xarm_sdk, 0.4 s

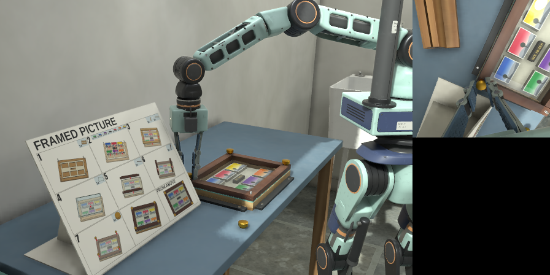R -72 664 62, 0 0 -100, 5 -100 0, 22. Base. Camera -1239 781 516, 95 -13 -29, -13 -99 2
arm.set_servo_cartesian([-72.2, 664.4, 62.1, 179.8, -0.1, 2.9])
arm.set_gripper_position(137)
base.move(0.0, 0.0, 0.0)

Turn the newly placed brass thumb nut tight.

arm.set_gripper_position(229)
base.move(-0.1, 0.0, 0.0)
